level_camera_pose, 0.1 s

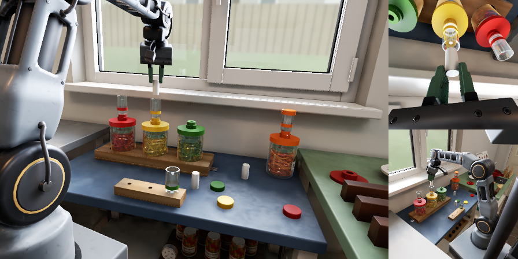R -122 50 779, -4 96 26, -98 0 -18, 20. Base. Camera 338, 1 27 96, 100 -5 0
R470512445496596526402500482020 B500500500

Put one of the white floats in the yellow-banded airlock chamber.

R470513445496596526402500482015
